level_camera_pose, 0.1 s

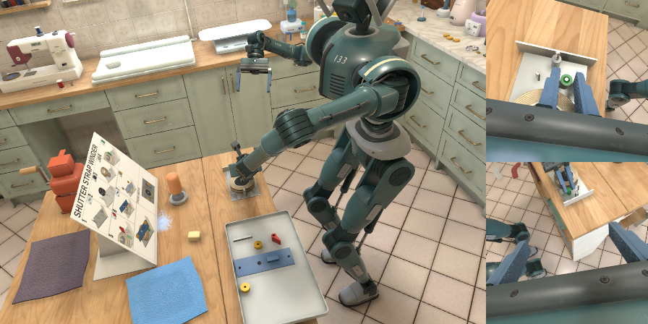R -42 650 1310, -16 68 -72, -99 -11 11, 110. L -106 850 1056, -14 64 75, 98 0 18, 20. Base. Camera 880, -8 61 79, 99 13 0
R490663577484568428401489511110 L473712514486564575598500518020 B500500500

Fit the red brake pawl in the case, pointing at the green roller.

R489663577 L473710514486564575598500518030
